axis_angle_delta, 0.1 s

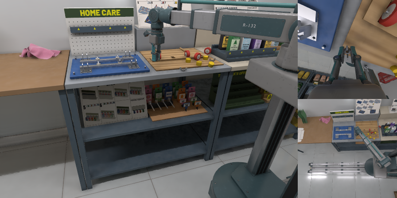R 422 -530 861, 1 0 -100, -89 -45 -1, 17. Base. Camera 744 518 1202, -23 -84 -49, -97 25 1

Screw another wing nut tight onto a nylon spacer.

position: 5.3 -3.5 3.7; rotation: -0.01 0.02 1.00 19.9; gripper: 0.0
base: 0.0 0.0 0.0
